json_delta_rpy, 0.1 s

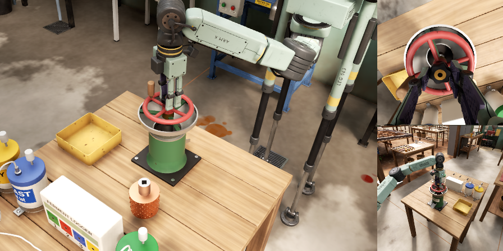R 792 -171 251, 0 0 -100, 35 94 0, 38. Base. Camera 1479 342 902, -63 -41 -66, -58 81 6

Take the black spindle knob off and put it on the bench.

{"arm": {"position": {"x": 0.2, "y": 0.2, "z": 0.4}, "rotation": {"roll": 0.0, "pitch": 0.0, "yaw": 11.7}, "grip": 0.24}}
